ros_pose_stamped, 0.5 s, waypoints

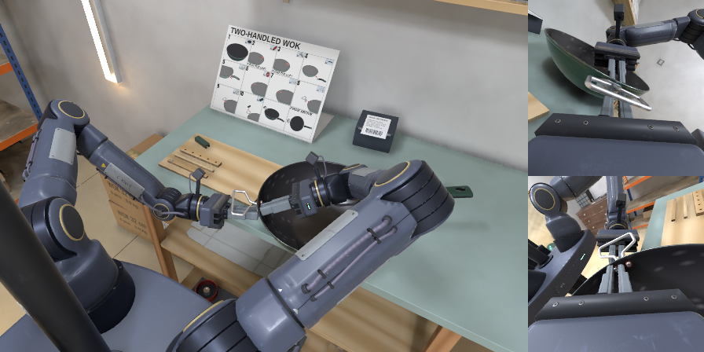R 434 -44 84, -52 78 -35, 84 39 -37, 8. L 416 -20 68, 36 -93 2, -84 -32 43, 7. Base. Camera -96 -351 746, 64 38 -67, 51 -86 0
right_pose: {position: {x: 0.4341, y: -0.0438, z: 0.0839}, orientation: {x: -0.528, y: -0.630, z: -0.161, w: 0.546}}
right_gripper: {position: 0.0079}
left_pose: {position: {x: 0.4161, y: -0.0195, z: 0.0677}, orientation: {x: 0.652, y: -0.259, z: 0.484, w: 0.524}}
left_gripper: {position: 0.0071}
base: {forward: 0.0000, left: 0.0000, turn_left: 0.000}

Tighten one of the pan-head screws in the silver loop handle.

right_pose: {position: {x: 0.4313, y: -0.0397, z: 0.0814}, orientation: {x: -0.569, y: -0.593, z: -0.121, w: 0.557}}
right_gripper: {position: 0.0000}
left_pose: {position: {x: 0.4201, y: -0.0228, z: 0.0692}, orientation: {x: 0.618, y: -0.356, z: 0.616, w: 0.334}}
left_gripper: {position: 0.0049}
base: {forward: 0.0000, left: 0.0001, turn_left: 0.000}
